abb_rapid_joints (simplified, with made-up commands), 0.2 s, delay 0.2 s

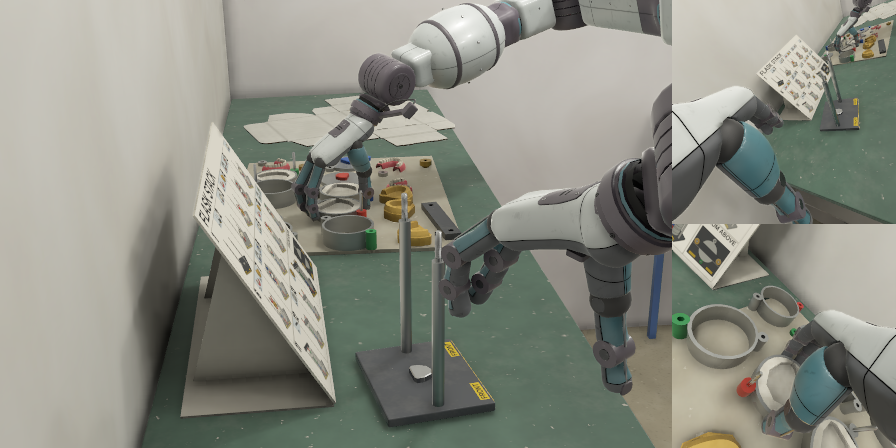R joints 108 79 -98 107 75 -40 14, 684 -445 37, 0 0 -100, 94 33 0, 83, tips 22 5 154, 30 109 155, 6 108 155. L joints 81 99 -52 107 134 -60 -47, 551 501 262, 3 -23 -97, -66 73 -19, 119, tips 22 14 152, 30 -130 154, 6 -130 154. Torso joints 451. Base. Camera 735 1163 620, -3 -93 -36, -100 4 -4
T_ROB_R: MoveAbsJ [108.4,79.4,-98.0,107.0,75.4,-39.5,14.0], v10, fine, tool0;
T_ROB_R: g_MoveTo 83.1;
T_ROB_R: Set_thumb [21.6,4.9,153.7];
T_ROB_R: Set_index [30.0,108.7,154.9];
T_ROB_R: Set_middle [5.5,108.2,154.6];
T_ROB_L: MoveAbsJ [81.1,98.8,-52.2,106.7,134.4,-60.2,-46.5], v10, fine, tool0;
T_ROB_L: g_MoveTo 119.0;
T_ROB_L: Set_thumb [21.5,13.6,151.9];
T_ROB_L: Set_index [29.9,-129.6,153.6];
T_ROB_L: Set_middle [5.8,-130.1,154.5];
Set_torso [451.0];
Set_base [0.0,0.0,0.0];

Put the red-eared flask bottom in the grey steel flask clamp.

T_ROB_R: MoveAbsJ [107.0,78.6,-96.3,110.4,57.5,-46.2,42.7], v80, fine, tool0;
T_ROB_R: g_MoveTo 68.6;
T_ROB_R: Set_thumb [23.1,39.8,150.7];
T_ROB_R: Set_index [29.4,87.1,153.8];
T_ROB_R: Set_middle [5.7,94.9,153.3];
T_ROB_L: MoveAbsJ [81.1,98.9,-52.2,106.7,134.4,-60.2,-46.6], v10, fine, tool0;
Set_base [-0.1,-0.1,0.0];
